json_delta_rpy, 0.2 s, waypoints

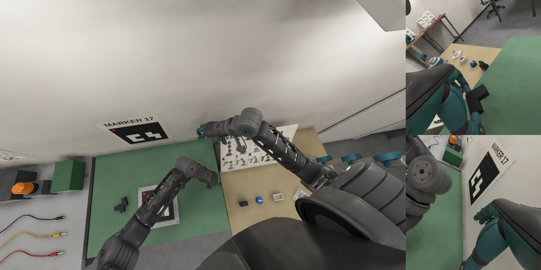R 362 -188 227, 0 0 -100, 76 65 0, 96, tips 15 -12 123, 21 106 124, 4 106 125, -13 107 122. L 235 -86 40, 0 0 -100, 78 63 0, 24, tips 16 -20 106, 16 -74 107, 6 -44 64, -10 -42 57. Base. Head -34 69. Camera 206 -32 840, 30 -20 -93, -56 -83 0

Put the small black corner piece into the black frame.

{"right": {"position": {"x": 0.0, "y": 0.0, "z": -0.2}}, "left": {"position": {"x": 0.9, "y": 3.0, "z": 2.0}, "rotation": {"roll": 0.0, "pitch": 0.0, "yaw": 1.5}, "grip": 0.10, "thumb": {"thumb_x": 0.6, "thumb_y": -3.2, "thumb_z": -0.7}, "index": {"index_x": 0.9, "index_y": 3.5, "index_z": -0.7}, "middle": {"middle_x": 0.0, "middle_y": -0.2, "middle_z": -0.4}, "ring": {"ring_x": 0.0, "ring_y": -0.2, "ring_z": -0.2}}}
